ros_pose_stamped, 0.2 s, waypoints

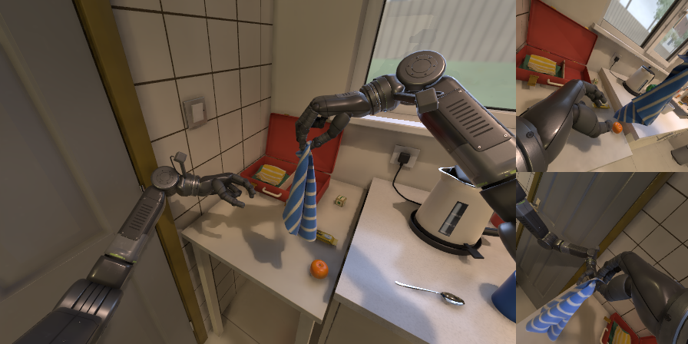R 521 21 1247, -5 43 -90, -11 90 43, 0, tips 16 44 122, 24 56 125, 5 53 123, -10 43 56, -22 42 51. L 539 171 1061, -25 -89 -38, -96 29 -4, 37, tips 15 -21 124, 23 -73 125, 7 -73 125, -10 -40 66, -22 -39 59. Base. Head 14 30. Camera 92 23 1437, 83 21 -52, 24 -97 0
right_pose: {position: {x: 0.5211, y: 0.0206, z: 1.2475}, orientation: {x: 0.058, y: -0.974, z: -0.220, w: 0.015}}
right_gripper: {position: 0.0000}
right_thumb: {thumb_x: 0.0157, thumb_y: 0.0444, thumb_z: 0.1221}
right_index: {index_x: 0.0238, index_y: 0.0559, index_z: 0.1248}
right_middle: {middle_x: 0.0053, middle_y: 0.0531, middle_z: 0.1235}
right_ring: {ring_x: -0.0100, ring_y: 0.0433, ring_z: 0.0559}
right_little: {little_x: -0.0218, little_y: 0.0418, little_z: 0.0506}
left_pose: {position: {x: 0.5394, y: 0.1713, z: 1.0609}, orientation: {x: 0.486, y: -0.672, z: 0.348, w: 0.437}}
left_gripper: {position: 0.0366}
left_thumb: {thumb_x: 0.0150, thumb_y: -0.0210, thumb_z: 0.1244}
left_index: {index_x: 0.0232, index_y: -0.0725, index_z: 0.1251}
left_middle: {middle_x: 0.0065, middle_y: -0.0727, middle_z: 0.1251}
left_ring: {ring_x: -0.0098, ring_y: -0.0400, ring_z: 0.0657}
left_little: {little_x: -0.0217, little_y: -0.0390, little_z: 0.0592}
base: {forward: 0.0000, left: 0.0000, turn_left: 0.000}
head: {pan: 0.243, tilt: 0.529}

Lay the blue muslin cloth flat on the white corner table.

right_pose: {position: {x: 0.5192, y: 0.0203, z: 1.2472}, orientation: {x: 0.121, y: -0.969, z: -0.215, w: 0.029}}
right_thumb: {thumb_x: 0.0164, thumb_y: 0.0536, thumb_z: 0.1183}
right_index: {index_x: 0.0224, index_y: 0.0503, index_z: 0.1224}
right_middle: {middle_x: 0.0056, middle_y: 0.0491, middle_z: 0.1212}
right_ring: {ring_x: -0.0102, ring_y: 0.0435, ring_z: 0.0556}
right_little: {little_x: -0.0211, little_y: 0.0410, little_z: 0.0512}
left_pose: {position: {x: 0.5367, y: 0.1682, z: 1.0607}, orientation: {x: 0.478, y: -0.671, z: 0.347, w: 0.448}}
left_gripper: {position: 0.0363}
left_thumb: {thumb_x: 0.0148, thumb_y: -0.0205, thumb_z: 0.1249}
left_index: {index_x: 0.0231, index_y: -0.0727, index_z: 0.1249}
left_middle: {middle_x: 0.0066, middle_y: -0.0732, middle_z: 0.1252}
left_ring: {ring_x: -0.0098, ring_y: -0.0400, ring_z: 0.0653}
left_little: {little_x: -0.0215, little_y: -0.0390, little_z: 0.0593}
